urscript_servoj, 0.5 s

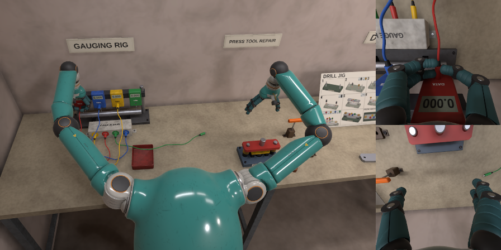R joints 6 119 50 90 115 -106 -65, 443 -425 1066, 10 1 -100, 3 100 2, 126, tips 0 -75 146, 12 74 147, -12 74 147. L joints 125 70 -80 45 97 -105 -89, 628 433 973, -2 0 -100, 5 100 0, 4, tips 0 11 129, 12 -9 130, -12 -10 131. Torso joints 347. Base. Camera -477 125 1923, 70 -15 -70, -16 -99 5
servoj([0.1132, 2.0709, 0.8644, 1.5644, 2.0156, -1.8483, -1.1336]) # right
rq_move(0) # right
set_thumb([0.000, -0.075, 0.146]) # right
set_index([0.012, 0.074, 0.147]) # right
set_middle([-0.012, 0.074, 0.147]) # right
servoj([2.1877, 1.2198, -1.3879, 0.7852, 1.6938, -1.8265, -1.5596]) # left
rq_move(247) # left
set_thumb([0.000, 0.011, 0.129]) # left
set_index([0.012, -0.009, 0.130]) # left
set_middle([-0.012, -0.010, 0.131]) # left
set_torso([0.347])
set_base([0.000, 0.000, 0.0000])

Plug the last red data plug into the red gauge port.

servoj([0.1157, 2.0697, 0.8658, 1.5648, 2.0151, -1.8511, -1.1327]) # right
servoj([2.2118, 1.2589, -1.4439, 0.8528, 1.7422, -1.8029, -1.5308]) # left
rq_move(255) # left
set_thumb([0.000, -0.008, 0.115]) # left
set_index([0.012, 0.007, 0.120]) # left
set_middle([-0.012, 0.006, 0.121]) # left
set_base([0.000, 0.000, -0.0005])
